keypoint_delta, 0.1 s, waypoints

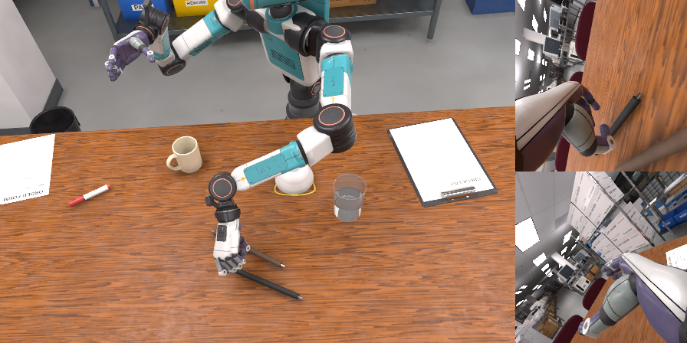R -419 774 1017, 34 4 -94, -94 -2 -35, 93, tips 15 -10 122, 21 103 119, 4 105 123, -13 105 119, -28 101 98. L -150 1109 577, 44 87 -23, 45 0 89, 14, tips 17 -25 104, 17 -71 105, 7 -36 86, -9 -31 78, -18 -32 70. Camera 1165, -7 78 62, 100 10 0

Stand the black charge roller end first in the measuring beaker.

R500500500499499501499499501 L500502501499501499499501499t500500500i500500500m500500500r500500500l500500501
